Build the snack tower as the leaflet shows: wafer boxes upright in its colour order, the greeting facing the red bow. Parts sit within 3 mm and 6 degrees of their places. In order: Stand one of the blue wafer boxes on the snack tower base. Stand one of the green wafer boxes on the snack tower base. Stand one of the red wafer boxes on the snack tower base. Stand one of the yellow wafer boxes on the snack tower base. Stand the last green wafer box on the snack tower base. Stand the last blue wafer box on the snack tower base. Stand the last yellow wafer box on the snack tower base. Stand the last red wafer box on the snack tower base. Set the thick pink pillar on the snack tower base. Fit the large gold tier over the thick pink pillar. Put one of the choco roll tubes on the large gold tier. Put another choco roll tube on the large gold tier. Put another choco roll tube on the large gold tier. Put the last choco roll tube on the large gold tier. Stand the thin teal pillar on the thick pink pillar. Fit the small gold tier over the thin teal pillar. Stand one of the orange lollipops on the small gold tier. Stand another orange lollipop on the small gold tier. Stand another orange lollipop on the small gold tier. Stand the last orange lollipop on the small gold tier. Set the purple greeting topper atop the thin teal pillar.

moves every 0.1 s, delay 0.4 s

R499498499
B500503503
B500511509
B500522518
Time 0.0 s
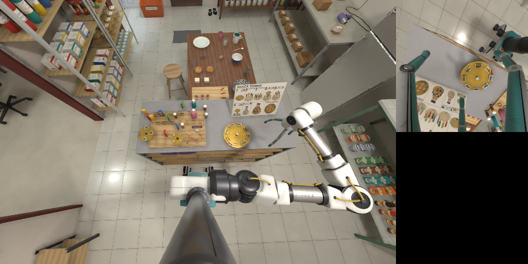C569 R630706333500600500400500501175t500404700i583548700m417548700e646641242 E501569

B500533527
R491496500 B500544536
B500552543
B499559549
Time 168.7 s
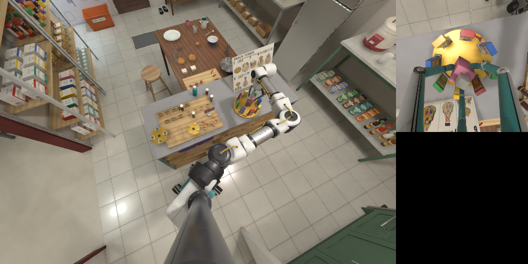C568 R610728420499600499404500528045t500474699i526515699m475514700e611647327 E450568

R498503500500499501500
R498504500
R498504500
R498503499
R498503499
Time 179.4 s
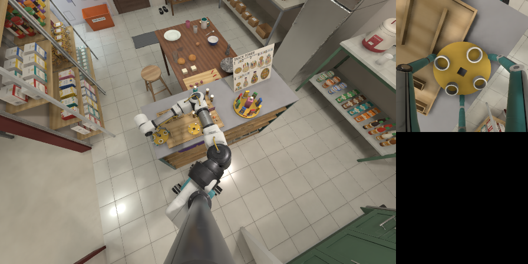C568 R423754348511599505407512465145t500421700i569540700m432540700e502671374 E450568

R535449512501504501500e538473512
R547456516501505501500
R557468519500506501500
R562477521500506501500
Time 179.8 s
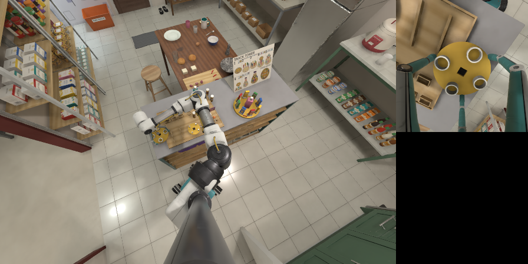C568 R425745349511599505407512465145t500421700i568540700m432540700e503669375 E450568

R564484523500506501500
R565487523500506500500
R565489523500506500500
R564489522500506500500
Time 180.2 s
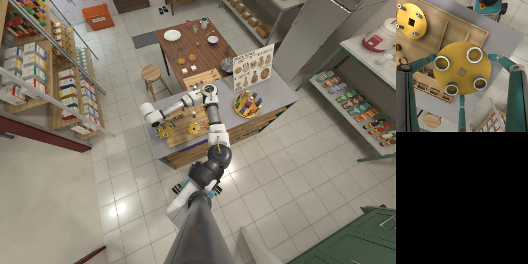C568 R441731355509599505405510471145t500421700i568540700m432540700e518660379 E450568

R565489522500506501500
R565489522500506501500
R565489523500506501500
R565489523500507500500
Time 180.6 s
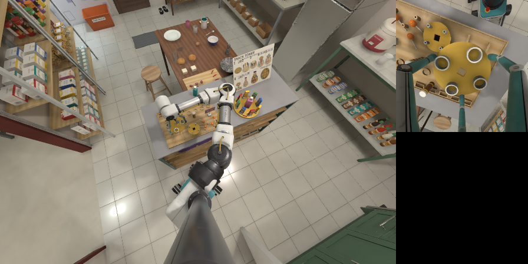C568 R462727363508600504403509477145t500421700i568540700m432540700e543657378 E450568

R564489523500507500500
R565489522500507500500
R565489522500506501500
R565488523500506501500e553492455
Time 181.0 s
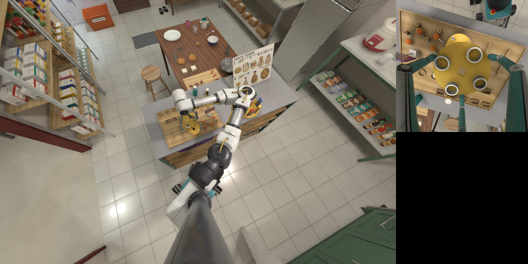C568 R483724371506600503401507484145t500421700i568540700m432540700e567654370 E450568

R565488523500506501500
R565489523500506500500
R565489522500506500500
R565489522500507500500
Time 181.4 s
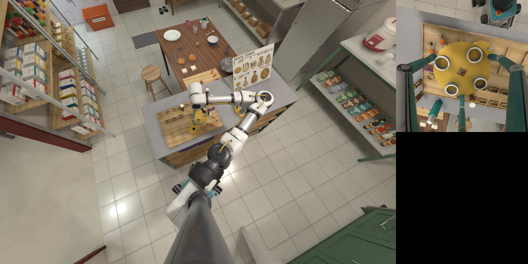C568 R505721380506600503400506492145t500421700i568540700m432540700e587649357 E450568

R565489522500507501500e526496462
R565489523500507501500e522500466
R565488523500506501500
R565488523500506500500
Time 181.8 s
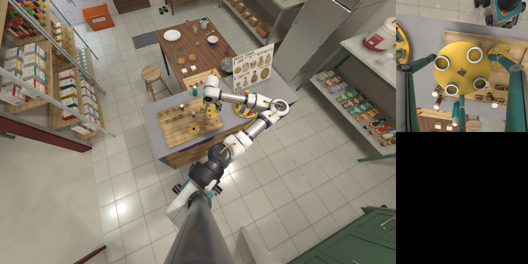C568 R526718388505600502400505499145t500421700i568540700m432540700e601647343 E450568

R565489523500506500500
R565489523501506500500e509500482
R564489523501506501500
R564489523500506501500
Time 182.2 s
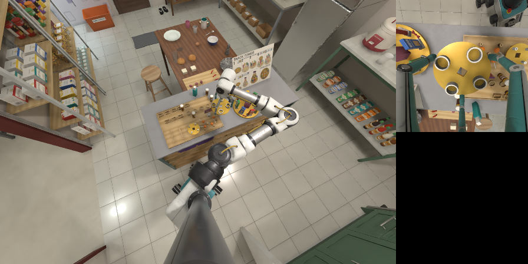C568 R545715395503600501400503506145t500421700i568540700m432540700e609646331 E450568

R565489523500507500500
R565489523500507500500e499500502
R564491523500507500500e497501506
R563495522500506500500e495502511
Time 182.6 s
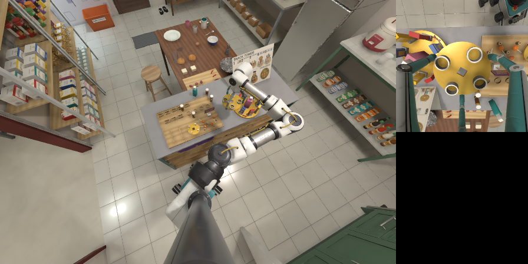C568 R570712405502600501401501514145t500421700i568540700m432540700e613646324 E450568

R560505521500506500500e493501515
R555515519500505500500e492503517
R539523513
R522525508501502499500
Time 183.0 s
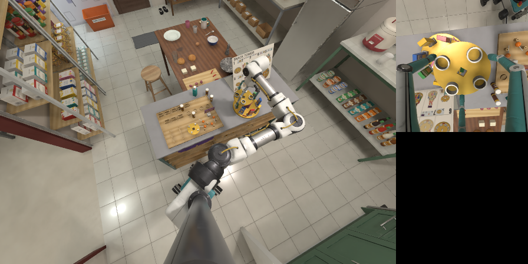C568 R592709413500600500402500521145t500421700i568540700m432540700e613645323 E450568

R508518502
hold
hold
R499499498
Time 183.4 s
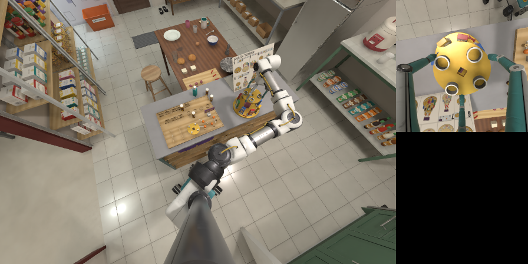C568 R609714419499600499404499526145t500421700i568540700m432540700e611645326 E450568

hold
hold
R499498499
hold
